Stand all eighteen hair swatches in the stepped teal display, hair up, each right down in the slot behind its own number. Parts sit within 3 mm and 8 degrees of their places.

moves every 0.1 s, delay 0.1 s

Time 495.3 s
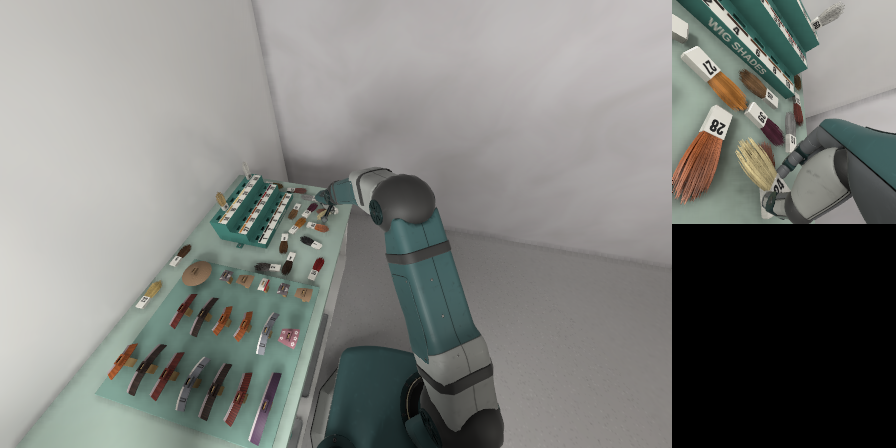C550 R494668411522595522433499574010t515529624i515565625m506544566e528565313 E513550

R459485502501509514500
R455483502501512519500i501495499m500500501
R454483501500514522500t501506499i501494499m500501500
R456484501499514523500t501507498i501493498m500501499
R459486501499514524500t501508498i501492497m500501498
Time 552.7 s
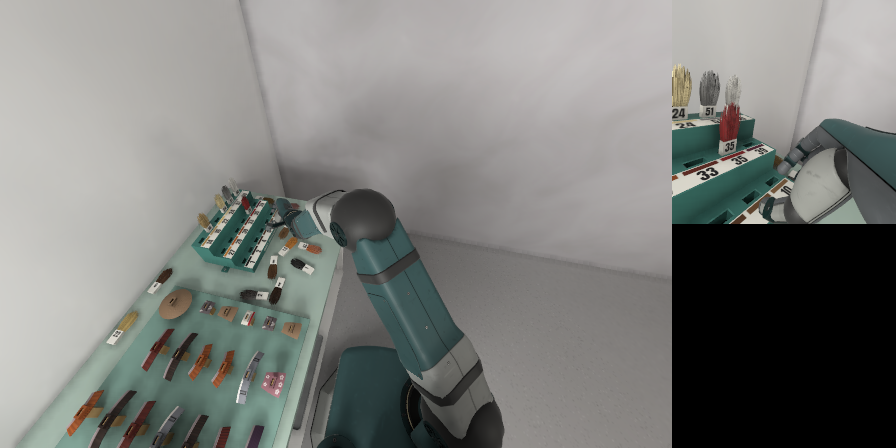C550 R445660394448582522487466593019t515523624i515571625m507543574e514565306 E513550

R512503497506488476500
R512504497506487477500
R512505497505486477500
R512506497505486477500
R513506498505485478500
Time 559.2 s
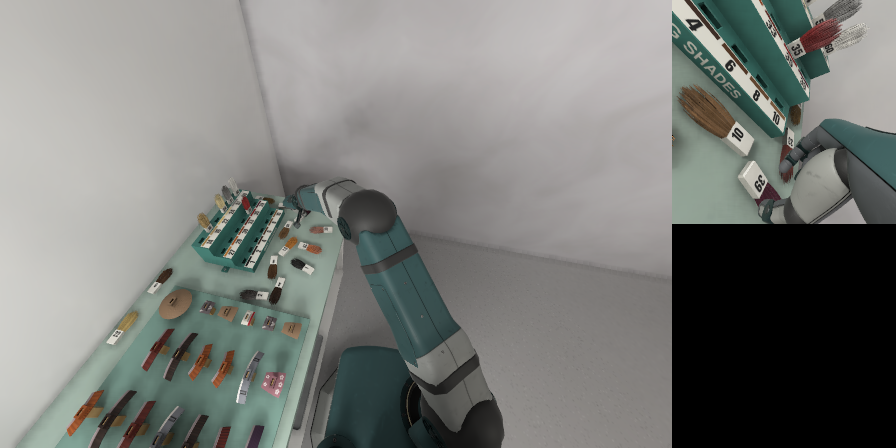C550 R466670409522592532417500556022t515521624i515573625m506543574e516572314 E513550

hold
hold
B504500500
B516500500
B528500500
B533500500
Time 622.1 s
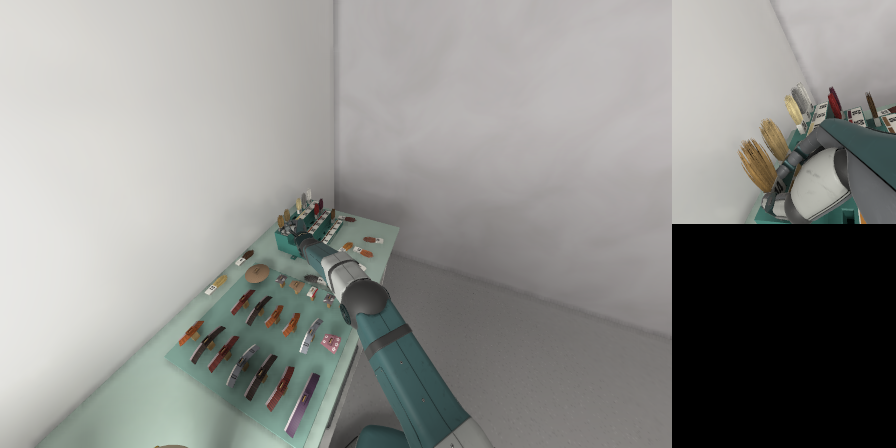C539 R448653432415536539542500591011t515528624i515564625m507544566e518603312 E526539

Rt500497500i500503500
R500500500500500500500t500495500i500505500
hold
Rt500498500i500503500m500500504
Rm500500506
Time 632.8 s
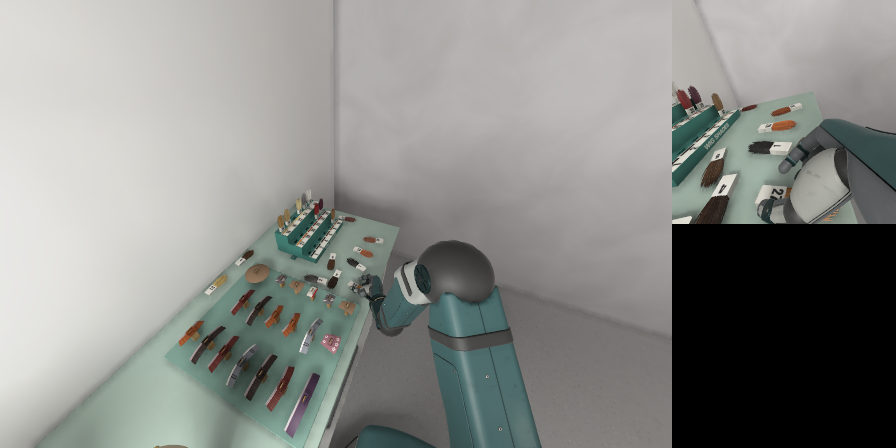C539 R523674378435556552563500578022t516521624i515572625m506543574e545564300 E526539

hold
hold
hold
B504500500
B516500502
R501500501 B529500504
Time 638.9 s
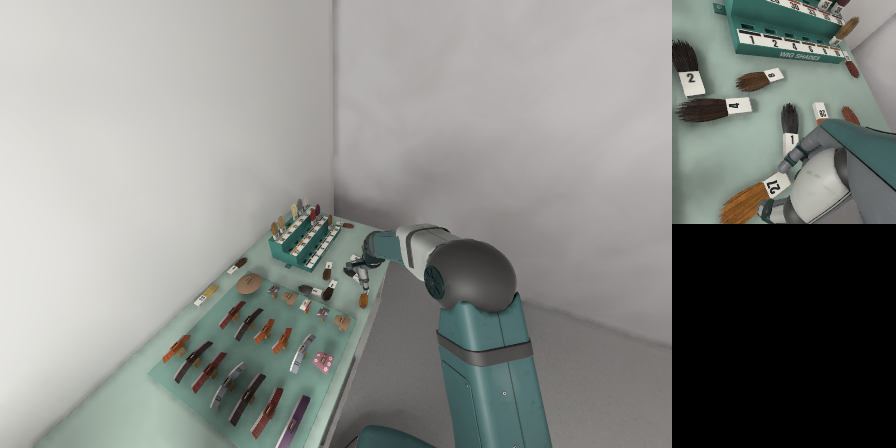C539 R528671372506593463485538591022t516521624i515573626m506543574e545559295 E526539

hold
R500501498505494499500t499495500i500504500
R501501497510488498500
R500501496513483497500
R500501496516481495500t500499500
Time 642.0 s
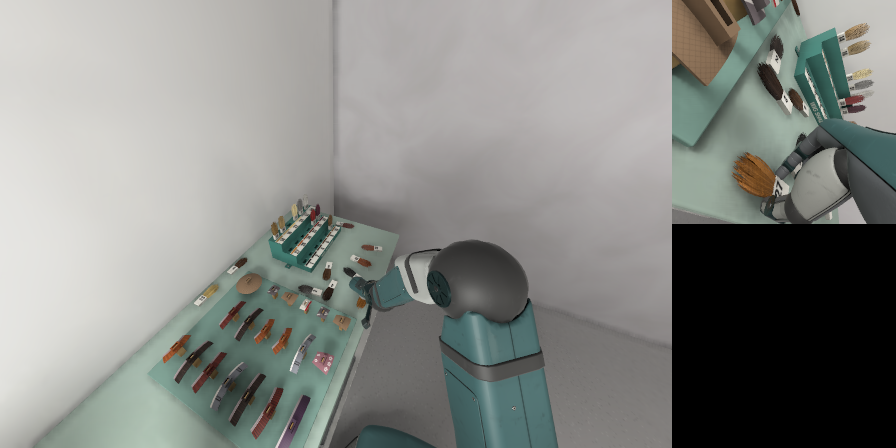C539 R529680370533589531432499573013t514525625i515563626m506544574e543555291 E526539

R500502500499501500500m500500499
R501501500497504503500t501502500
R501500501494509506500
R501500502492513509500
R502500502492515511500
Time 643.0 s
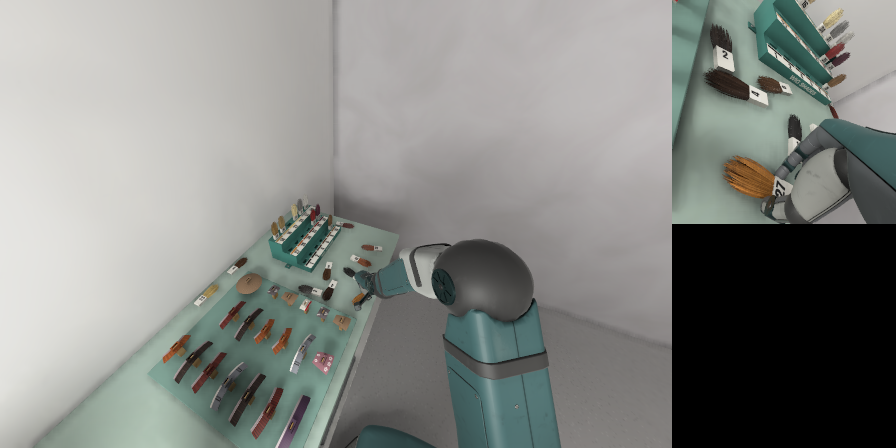C539 R530680370513599505466500594013t514525624i515563625m506544573e545555291 E526539

Rt500499500i500501500m500500501
Rt500496500i500504500m500500501
R500501500500500500500t500494500i500506500
Rt500493500i500511500
Rt501494500i500510500
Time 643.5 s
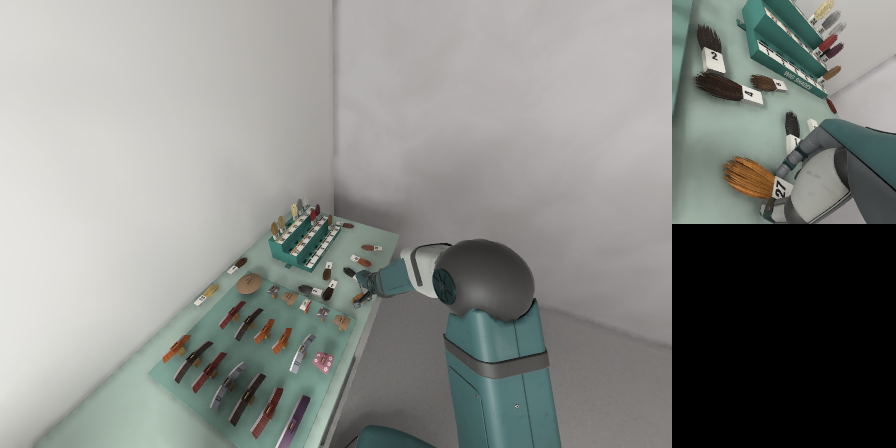C539 R530680370511599504468500595020t514521624i515568625m506544574e545555291 E526539

Rt501495500i500509500
hold
R500500500501496497500t501500500i500504500m500500501
R500500500503492495500t501504500i500499500m500499500
R500500500504490493500t500504500i500497500m500500499
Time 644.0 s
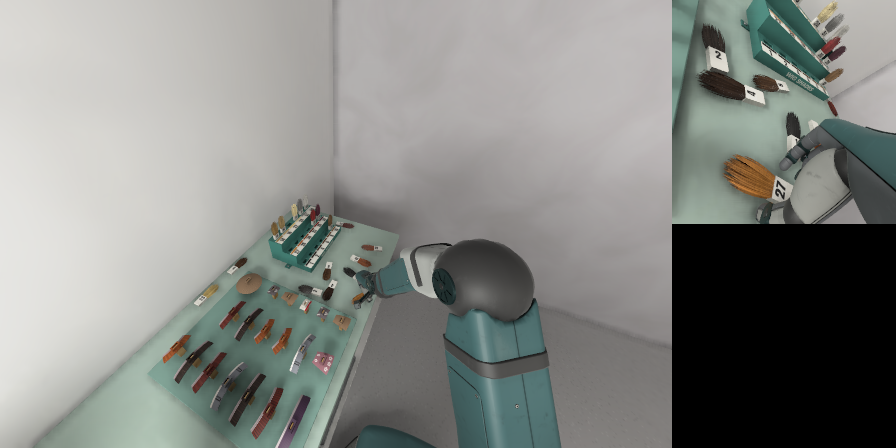C539 R530680370515599507463499593027t515518624i515577625m506544574e545555291 E526539

R500501500504489492500
R499501499505488492500m500500499
R499501499505488492500
R500501499504490492500
R500501500503491494500
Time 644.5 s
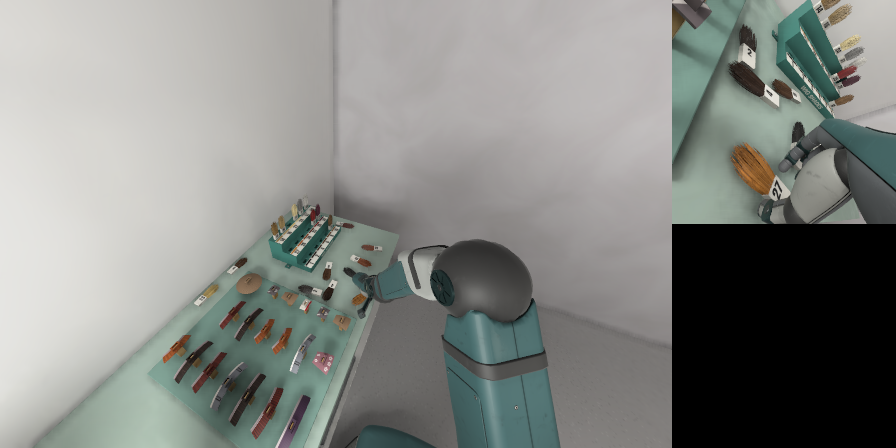C539 R530680371527595519444500583023t515521624i515574625m506543573e544555291 E526539

R500500500502495496500
hold
hold
R500501498501500500500t500502500i500498500
R500502496t500501500i500499500m500500501
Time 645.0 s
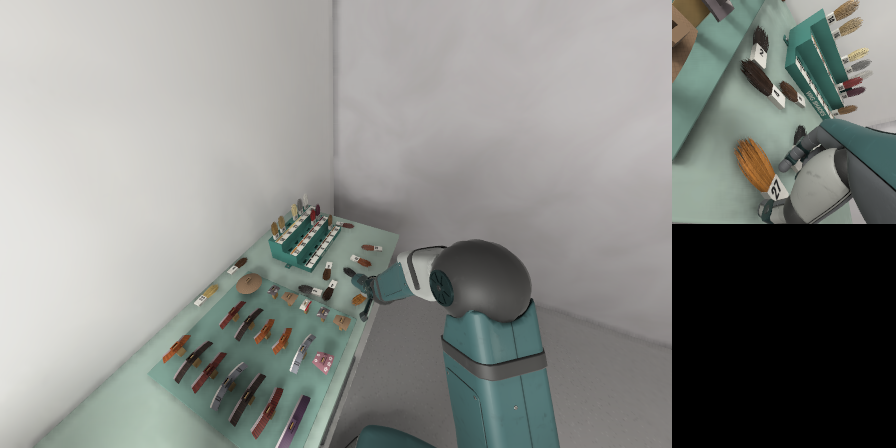C539 R530680370529593522440500580022t515522624i515574625m506543573e544555291 E526539

Rt500505499i500495499m499500500
Rt502508499i501491499m500500497
Rt502509499i501491499
R500500500t502508499i501493499m500500497
R500494500t501507499i500494499m500500497
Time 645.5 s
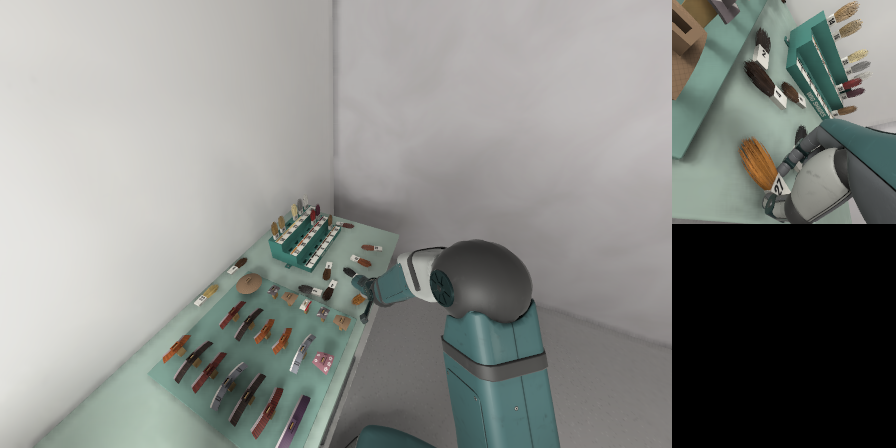C539 R530680370529593522440500580010t515529623i516566624m506543570e544555291 E526539

R499486500i500494499m500500497
R494480503500501502500t500505499i500495499m500500497
R486479508501503505500t500502500i500498500m500500497
R472482517502508512500i500499500m500501498
R460485523503512519500i500498500m500501500
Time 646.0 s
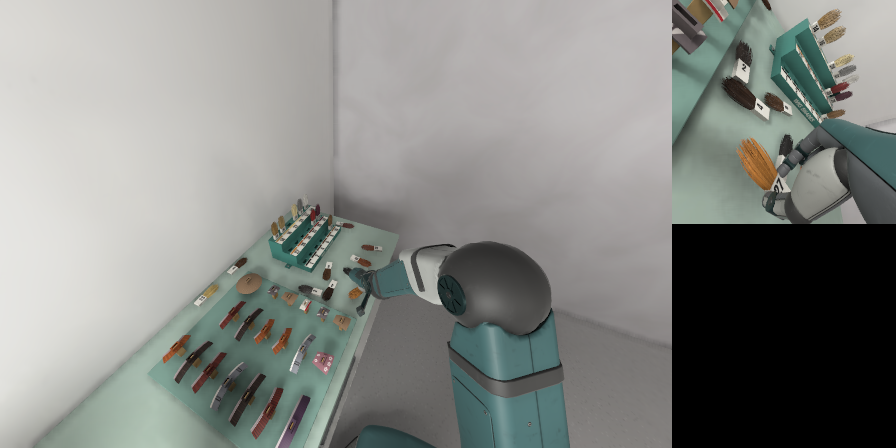C539 R523671374522595522445493583010t515529624i516566625m506544565e543552287 E526539

R458487524503515523500t500503499i500496499
R462489522502516524500t500504499i501495499
R466490520502515525500t500505499i501494499m500500499
R469491518502515525500t500506499i501493499
R470492517501514525500t500508498m500501498
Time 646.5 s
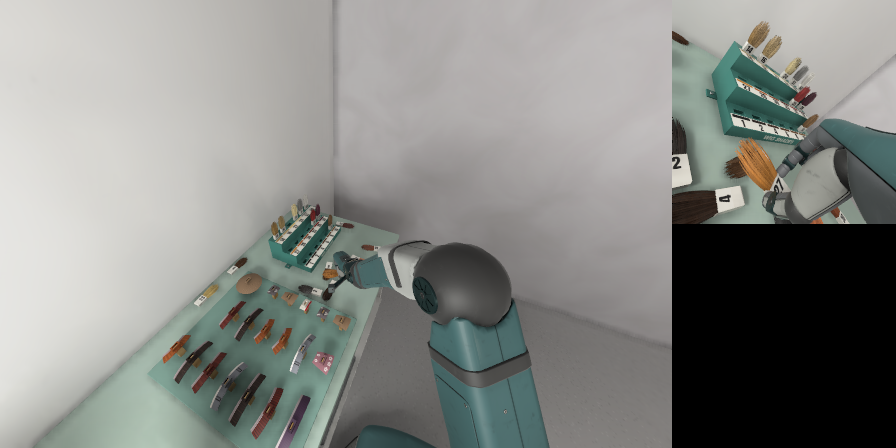C539 R503665386485596525479473594010t515530624i516565625m506544565e538556291 E526539

R471493516501514526500t501509498i501492498
R472493516500513527500
R472493516500512527500t501510498i501490498m500500499
R472494516499511527500
R471494517499510527500
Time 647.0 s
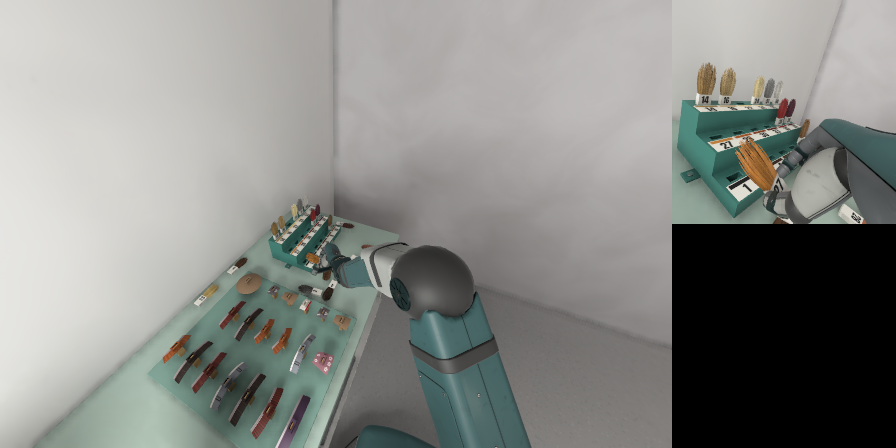C539 R486660395448579532517472595009t515531624i516565626m506545563e532563296 E526539

R469494518498509527500
R468495519497508528500
R467496521497507527500
R466497524497506526500
R468499525498504522500
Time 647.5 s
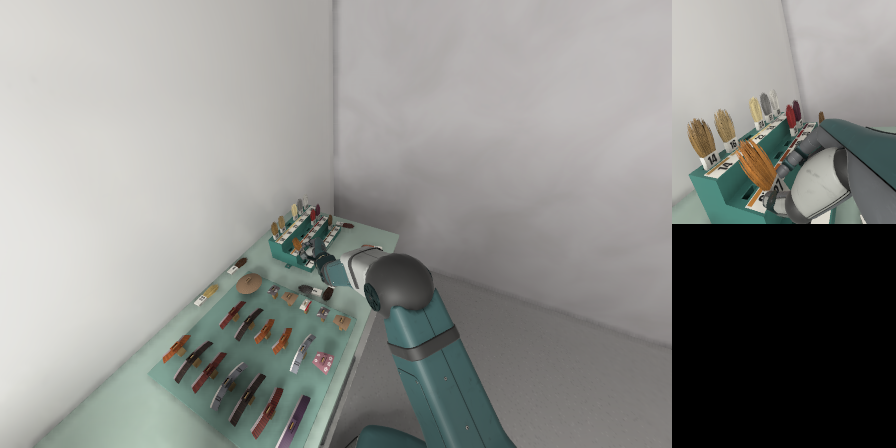C539 R467657407421548538540492591009t515531624i516565626m506545563e524575303 E526539

R473500523498503517500
R485500514499502510500
R496499505
Rt500508498i501492497
R501500500t500504499i500495498
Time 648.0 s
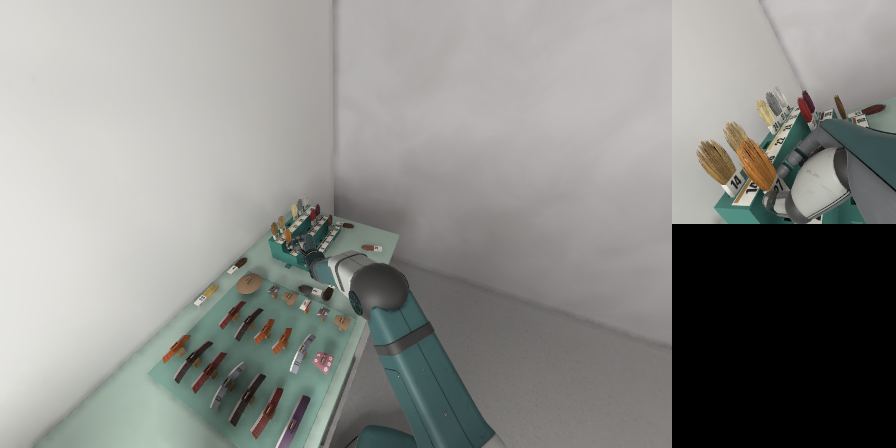C539 R459656413415535540543500590009t515530624i516565625m506545563e521583306 E526539

Rt500503499i500496499m500500502
R500503500m500499503
R500505500
R500507500m500500502
R500508499
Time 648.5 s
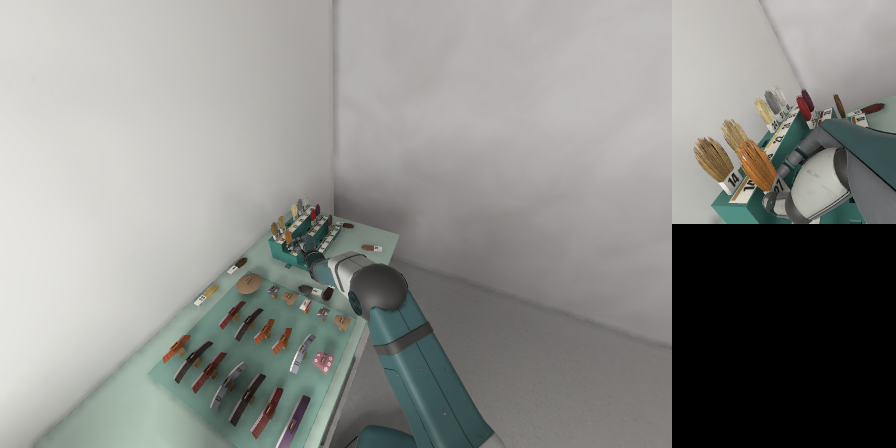C539 R459658413415535540543500590010t514530624i515565625m506544565e521584307 E526539

R500508499
R500506500
R500503500
hold
hold
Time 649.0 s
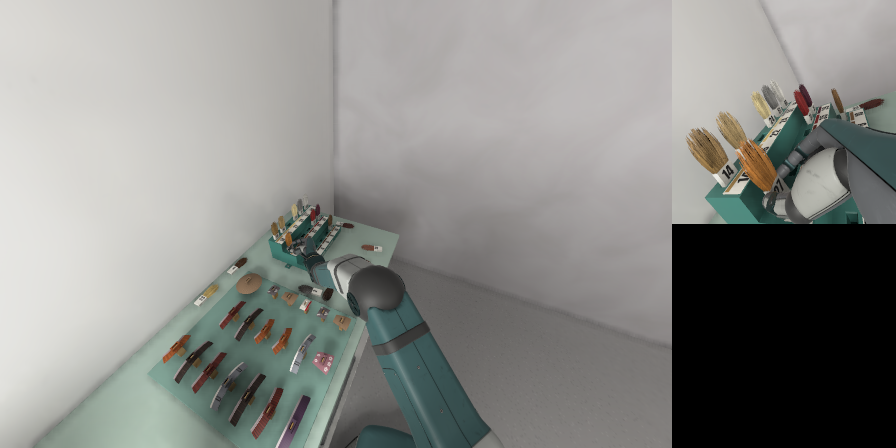C539 R459661413415535540543500590010t514530624i515565625m506544566e520586307 E526539

R500502500
R500505500
R500506500
R500505500t500503499i501497499m500500501
R500503500t500501500i500499500m500500501
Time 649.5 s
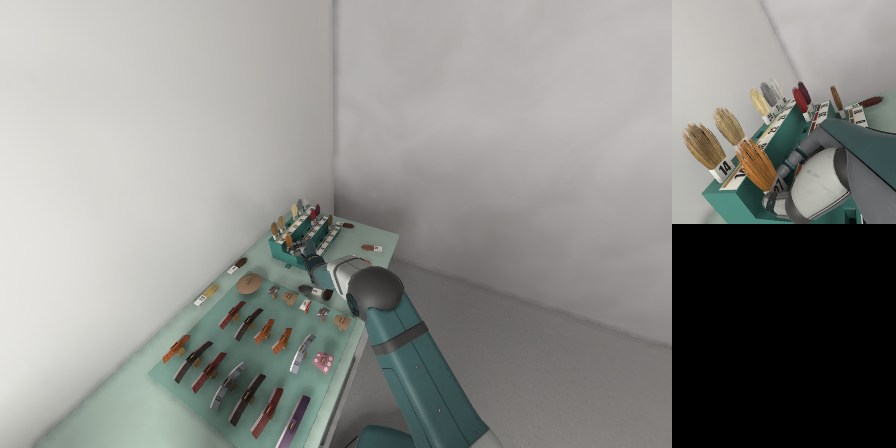C539 R459663413415535540543500590010t515530624i515565625m506544566e520587308 E526539

Rt500499500i500501500m500500499
Rt499497500i499503500m500500499
Rt500496500i500504500
Ri500504500
Rt500497500i500502500m500499503
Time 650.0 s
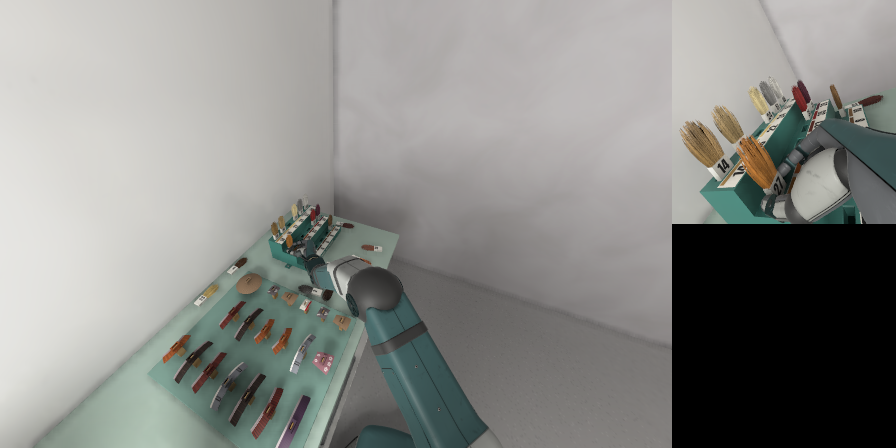C539 R459664413415535540543500590016t514526624i515569625m506544566e520588308 E526539

Rm500500506
R502499499m500500506
R507498496t501499500m500500502
R513496494500501500500m500500502
R515496493500501500500m500500502
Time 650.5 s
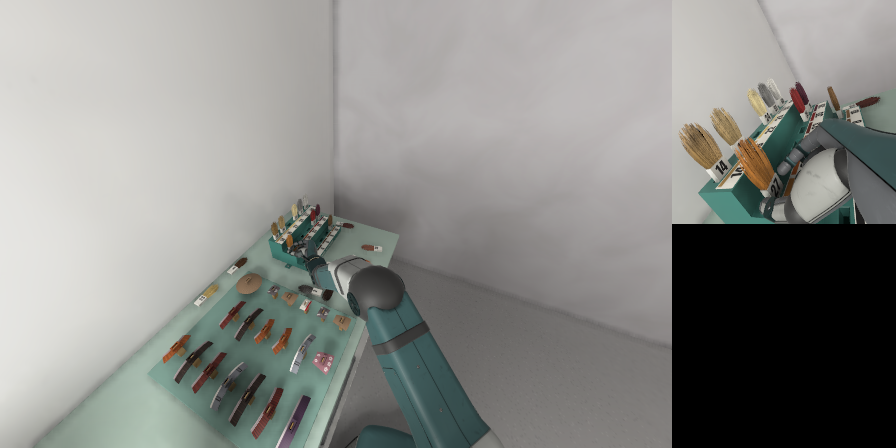C539 R462663412416535541544500590018t515524624i515570625m507544571e521585307 E526539

R514496493500501500500
R509498495m500500502
hold
R500500500
hold
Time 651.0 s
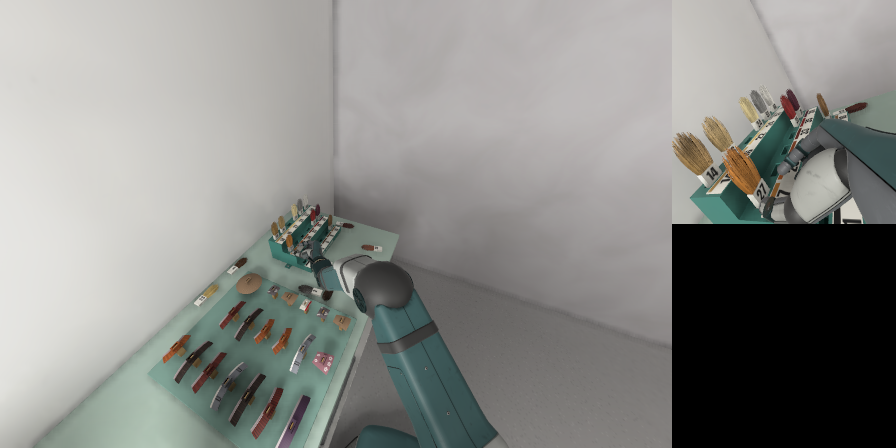C539 R466662410416535542545500589018t515524624i515570625m507543574e523582306 E526539

R500500500500500500500
hold
B507500495
B521500485
B533499477
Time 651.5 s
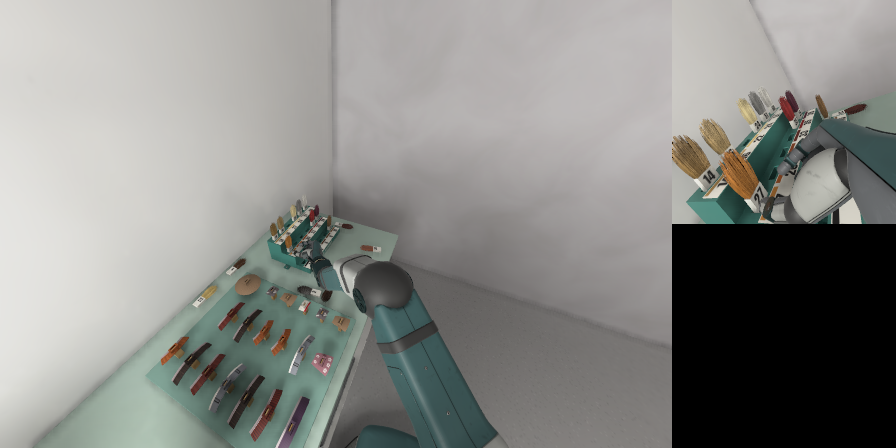C539 R466661410416535542545500589018t515524624i515570625m507543574e523582307 E526539

R502501502499500500500 B535499476
B525500484
B512500497
B513500509
R500499499 B526500520
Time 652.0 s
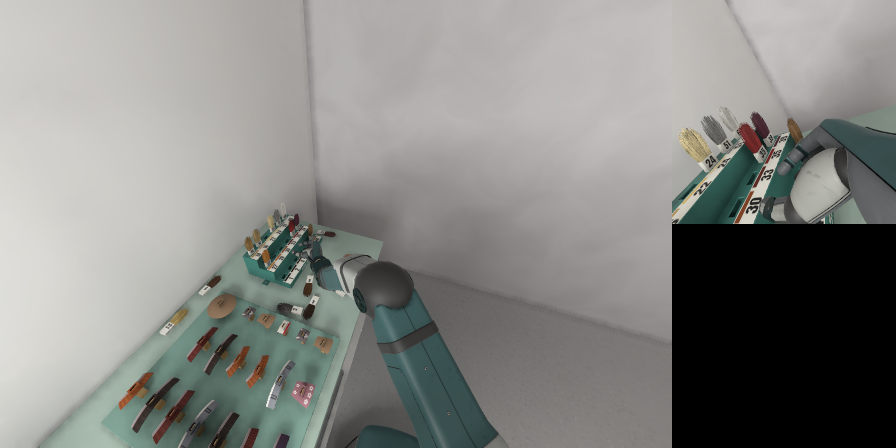C539 R466661410416535542545500589018t515524624i515570625m507543574e523582307 E526539

B535501526
R500501502 B531501524
B517500513
R500499499
hold
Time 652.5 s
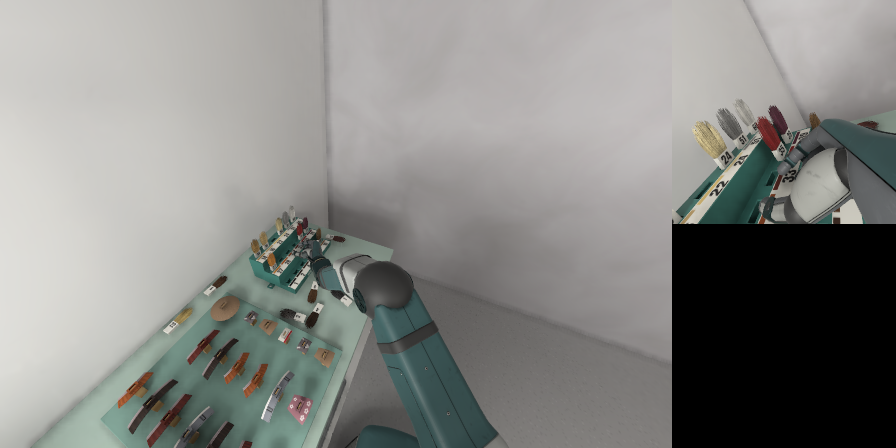C539 R465662410416535542545500589018t515524624i515570625m507543574e523582306 E526539

hold
R501500500
hold
hold
hold
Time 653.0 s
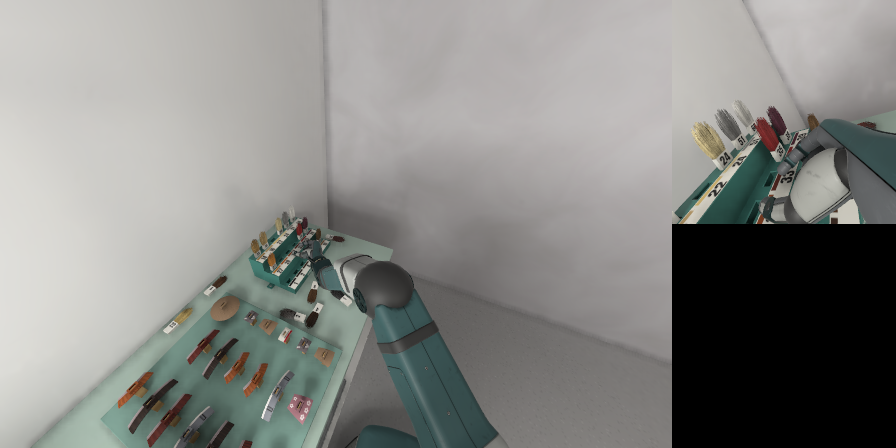C539 R466662410416535542545500589018t515524624i515570625m507543574e523582306 E526539

R491489494500498500500
R481477487500497500500
R474468481500495500500
R469464478500494500500t500494500i500506500
R465460477500494499500t500485500i500515500
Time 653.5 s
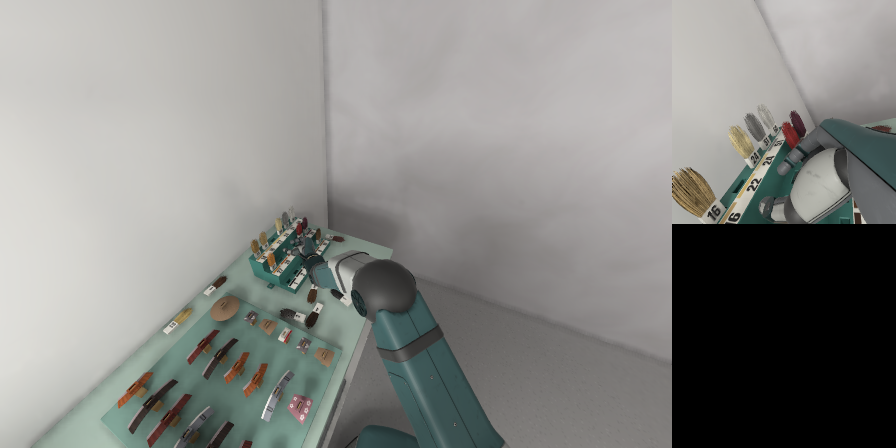C539 R455649403414535536539500592020t515522624i515572625m507544574e521573300 E526539

R463459475499493498500
R461460473499492497500
R459465472499491495500
R455475470499490493500
R451485468499489492500
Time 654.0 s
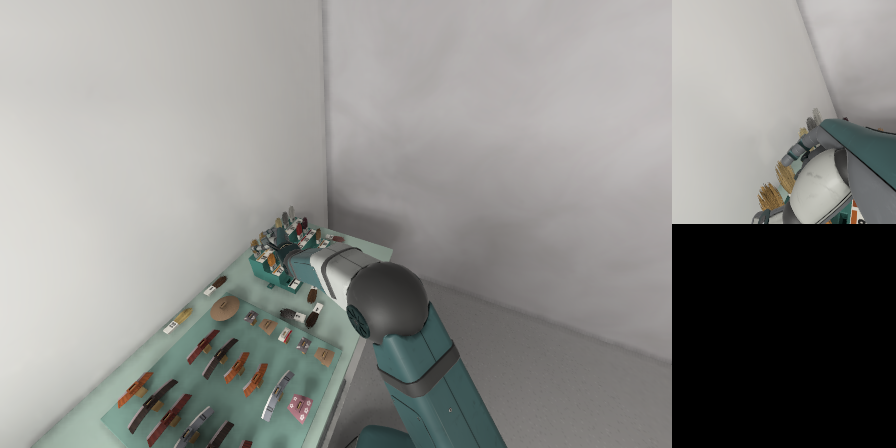C539 R434631388412543522524499597040t515509624i515585625m507544574e517563288 E526539

R449493466499489492500
R448497466499488491500
R448499466500488490500
R449503466500488490500
R452514467500488490500
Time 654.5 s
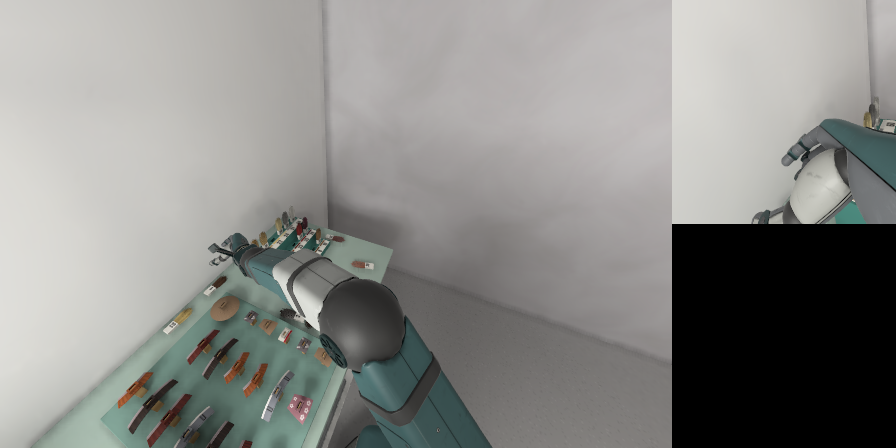C539 R406630369419558503502498600041t515509624i515585625m507544574e508566283 E526539

R456526470500489491500
R461537474501490491500
R466543478501491491500
R468546479501491492500
R468547479501491492500
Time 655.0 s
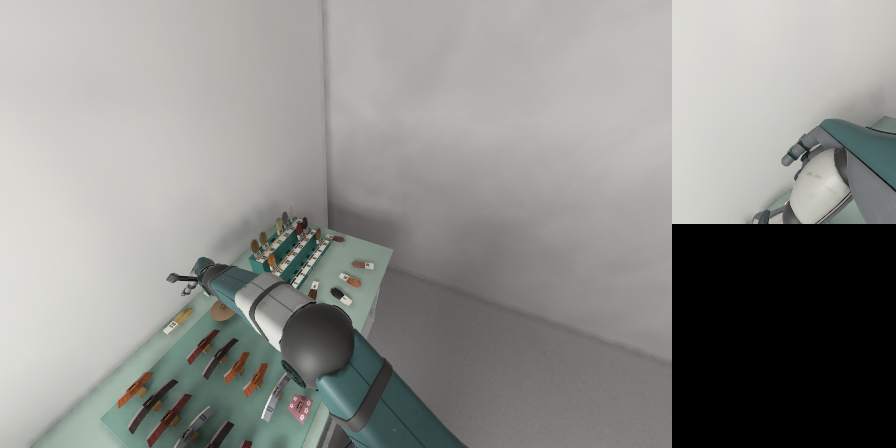C539 R386650355431571489483499599041t515509624i515585625m507544574e494582283 E526539

R470546480501492493500
R472543481500493495500
R476537483500494496500
R481529486501495497500
R490516493
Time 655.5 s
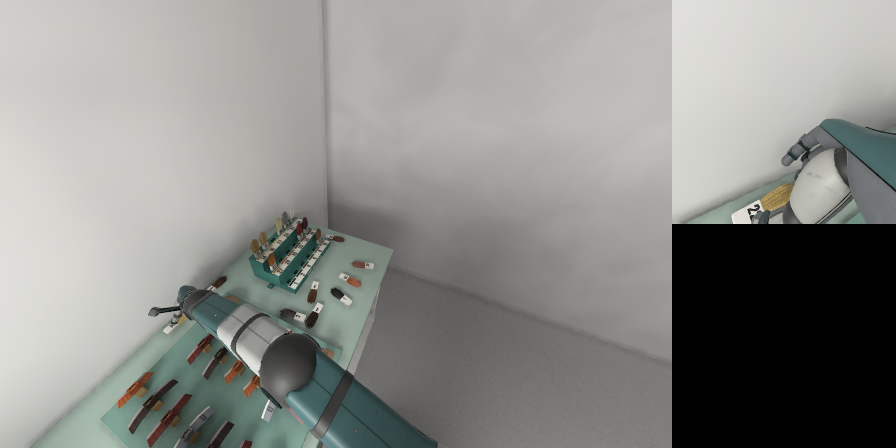C539 R373672346441578482471500596041t515509624i515585625m507544574e485604283 E526539

R497505497
hold
R500499500
hold
R500500500
R500503500
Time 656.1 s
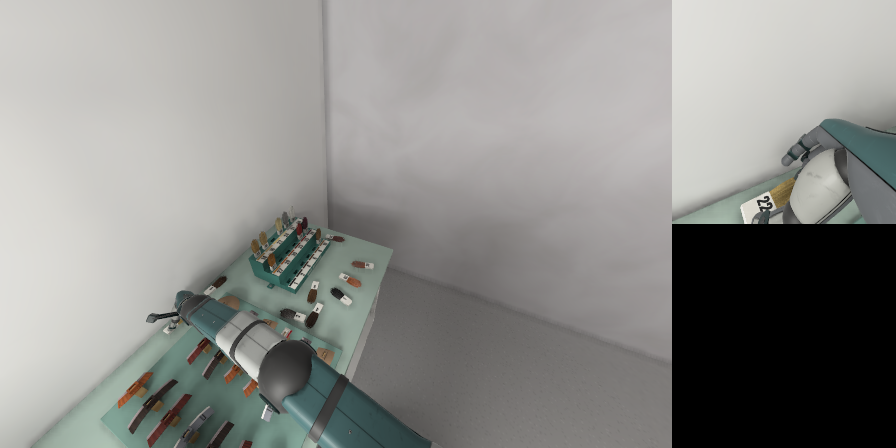C539 R372674345441578481470500595041t515509624i515585625m507544574e484605283 E526539

R500507500
R500510500
R500511500
R500511500
R500509500t500506500i500495500
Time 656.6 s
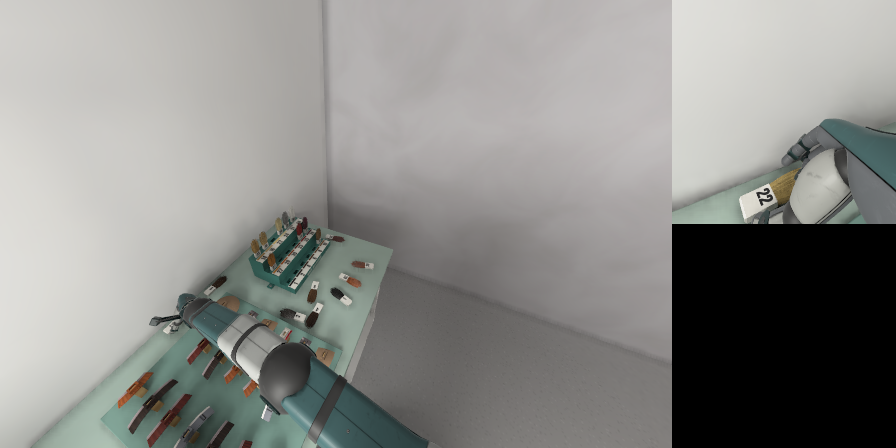C539 R371679345441578481470500595041t515509624i515585625m507544574e484609283 E526539

hold
Rt500505500i500495500
R500501500t500504500i500495500
Ri500495500
Rt499503500i500495500
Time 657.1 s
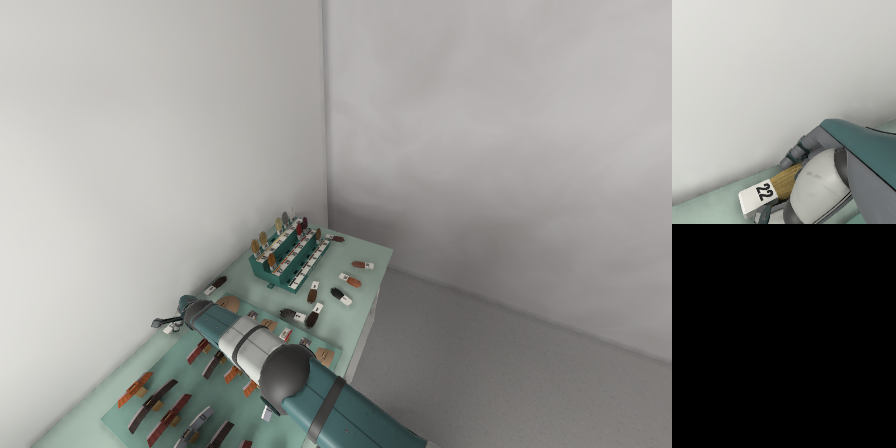C539 R371680345440578481470500595030t516515624i515577625m507544574e483610283 E526539

Rt499504500i500495500
Rt499504500i500495500
Rt499504500i500495500
Rt499504500i500495500
Rt499504500i500494500
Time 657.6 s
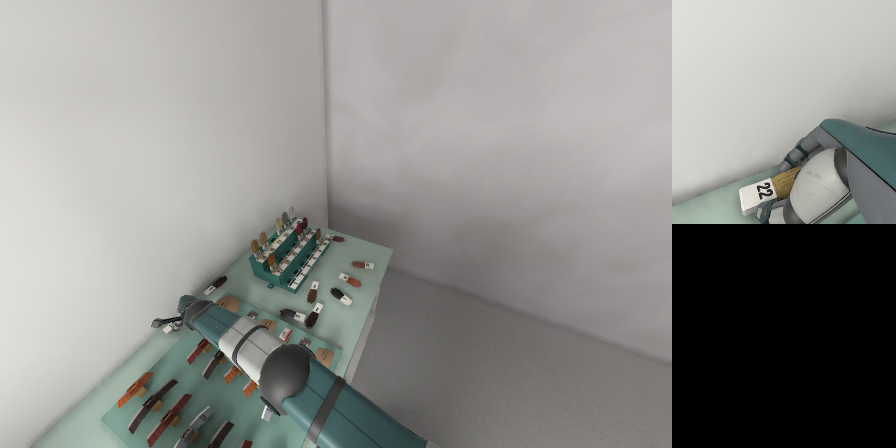C539 R371680345440578481470500595023t516519624i515570626m507544574e483610283 E526539

Rt499505500i500494500
Rt499505500i500494500
Rt499505500i500494500
Rt499505500i500494500
Rt499506500i500493500
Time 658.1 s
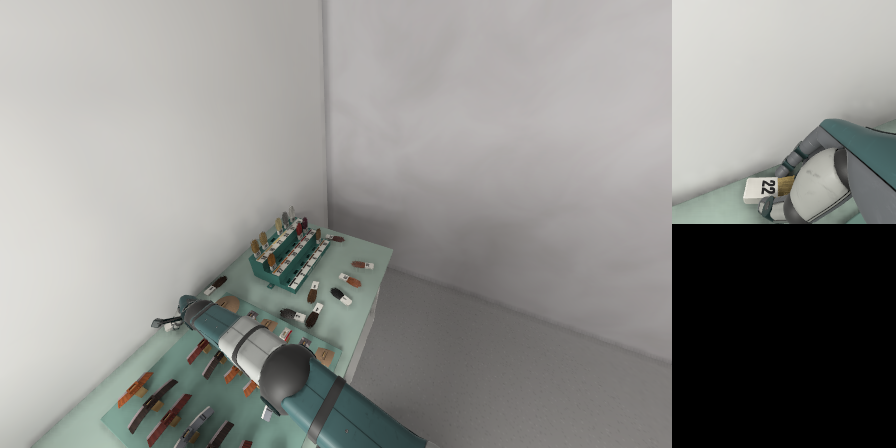C539 R371680345440578481470500595014t516524625i516563626m507544574e483610283 E526539

Rt499503499i500496499
Rm500500498
R500500500t500503499m500500497
R500495500
R501489500m500500498
R507481503500501500500
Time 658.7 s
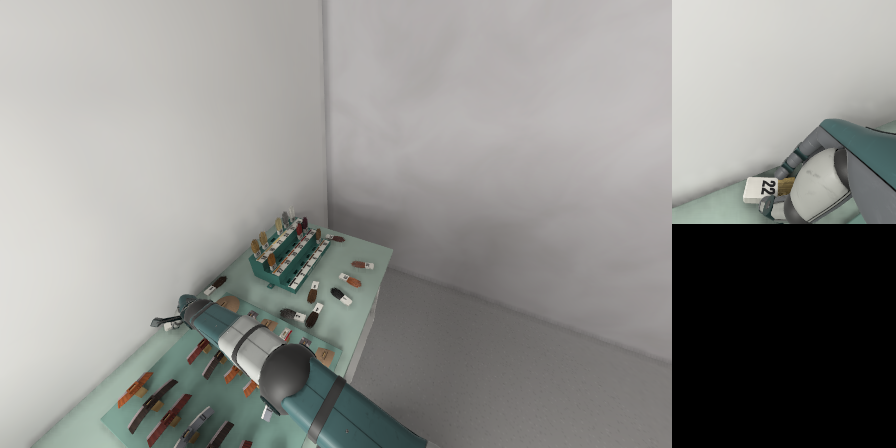C539 R371678345441578481470500595013t516524625i515562626m507544571e484609283 E526539

R514476507500502500500
R524472513500503500500
R532470517500504500500
R536468519500505500500
R536468518500505500500
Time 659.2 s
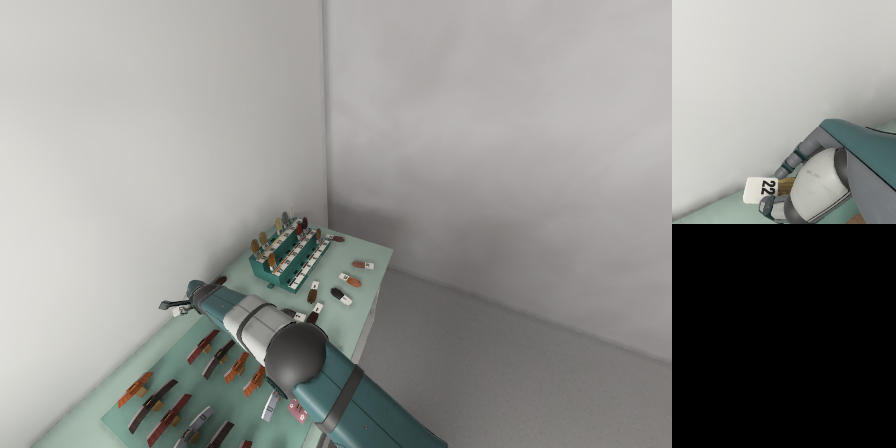C539 R385663352439578486476500597014t516524625i515562626m507544571e491588284 E526539

R536469519500505499500
R536469519499505499500
R536469519499506499500
R537470520500506500500
R538474521500506500500
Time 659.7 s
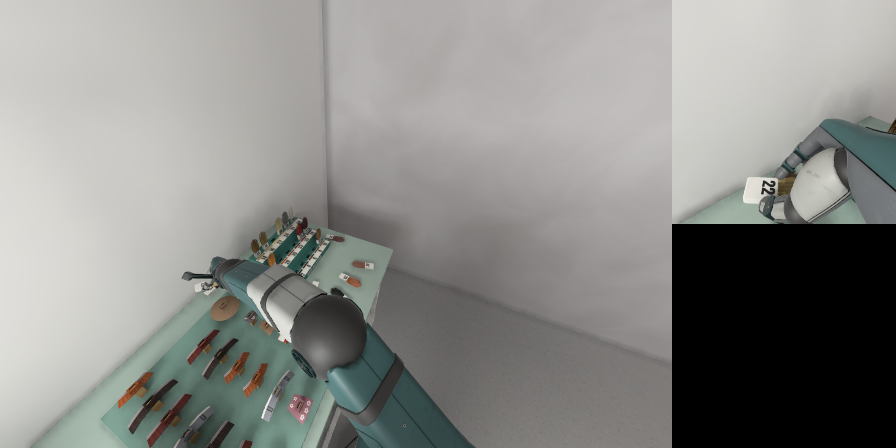C539 R405646363438578492487500599014t516524625i515562626m507544571e503572284 E526539

R540479522500506499500
R543487523500507499500
R545493523500507500500
R545497524500507500500
R545499524500508500500
